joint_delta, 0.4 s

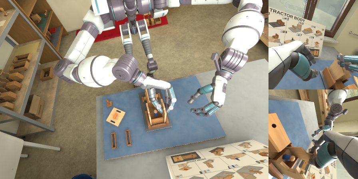R joints 116 33 -65 100 75 -58 -49, 852 36 188, 69 6 -72, -13 99 -4, 3, tips 22 42 153, 30 67 154, 5 65 154. L joints 140 59 -108 99 110 -24 48, 855 172 150, 0 -77 -64, -100 -1 0, 23, tips 21 -36 153, 30 -80 155, 6 -80 155. Torso joints 271. Base. Camera 1094 -40 771, -54 -6 -84, 15 97 -17

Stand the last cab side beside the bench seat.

R479512492532448523520497t498509498i500496499m501495498 L500500500500501500499499t500500500i500501500m500500500 B500500500
